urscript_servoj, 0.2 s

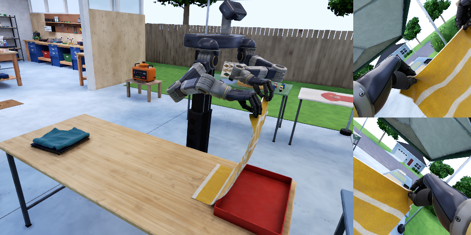R joints 81 62 -58 74 109 -58 -55, 560 -457 1317, 54 26 -80, 72 35 60, 0, tips 19 50 121, 20 60 125, 4 44 124, -12 47 122, -28 49 109. L joints -21 78 -87 85 3 -100 91, 477 -198 1311, 60 -6 -80, -79 8 -60, 0, tips 14 -40 124, 22 -50 125, 3 -49 126, -13 -47 122, -28 -49 109. Torso joints 836. Base. Camera 962 -1277 1627, -67 64 -37, 67 74 4
servoj([1.4117, 1.0897, -1.0058, 1.2830, 1.8971, -1.0201, -0.9642]) # right
rq_move(255) # right
set_thumb([0.019, 0.050, 0.121]) # right
set_index([0.020, 0.060, 0.125]) # right
set_middle([0.004, 0.044, 0.124]) # right
set_ring([-0.012, 0.047, 0.122]) # right
set_little([-0.028, 0.049, 0.109]) # right
servoj([-0.3664, 1.3593, -1.5119, 1.4888, 0.0550, -1.7503, 1.5796]) # left
rq_move(255) # left
set_thumb([0.014, -0.040, 0.124]) # left
set_index([0.022, -0.050, 0.125]) # left
set_middle([0.003, -0.049, 0.126]) # left
set_ring([-0.013, -0.047, 0.122]) # left
set_little([-0.028, -0.049, 0.109]) # left
set_torso([0.836])
set_base([0.000, 0.000, 0.0000])

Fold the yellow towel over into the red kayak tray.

servoj([1.4493, 1.0896, -1.0184, 1.3031, 1.9162, -1.0342, -0.9688]) # right
set_thumb([0.022, 0.080, 0.100]) # right
set_index([0.020, 0.036, 0.114]) # right
set_middle([0.005, 0.035, 0.118]) # right
servoj([-0.3956, 1.3580, -1.5080, 1.4945, 0.0541, -1.7927, 1.5860]) # left
set_thumb([0.022, -0.084, 0.097]) # left
set_index([0.017, -0.023, 0.111]) # left
set_middle([0.006, -0.035, 0.117]) # left
set_ring([-0.013, -0.048, 0.122]) # left
set_base([0.012, 0.004, -0.0016])
